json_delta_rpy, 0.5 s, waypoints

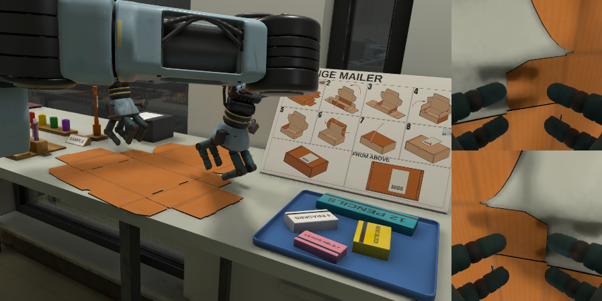R 522 -167 880, 1 26 -97, -7 -96 -26, 33, tips 19 -25 109, 19 25 109, -19 25 109, -19 -25 109. L 547 161 881, -2 -26 -97, -7 -96 26, 33, tips 19 24 109, 19 -25 109, -19 -25 109, -19 25 109. Base. Camera -158 -618 1174, 81 52 -27, 55 -83 5

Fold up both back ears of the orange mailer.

{"right": {"position": {"x": 2.8, "y": 9.8, "z": -23.5}, "rotation": {"roll": -0.1, "pitch": -0.4, "yaw": 0.0}, "thumb": {"thumb_x": 0.0, "thumb_y": -0.1, "thumb_z": 0.1}}, "left": {"position": {"x": -0.3, "y": -11.4, "z": -22.4}, "rotation": {"roll": -0.1, "pitch": 0.0, "yaw": 0.1}, "grip": 0.29, "thumb": {"thumb_x": 0.0, "thumb_y": 0.2, "thumb_z": 0.1}, "index": {"index_x": 0.0, "index_y": -0.4, "index_z": 0.1}, "middle": {"middle_x": 0.0, "middle_y": -0.4, "middle_z": 0.1}, "ring": {"ring_x": 0.0, "ring_y": 0.3, "ring_z": 0.1}}, "base": {"forward": -0.1, "left": 0.1, "turn_left": 0.0}}
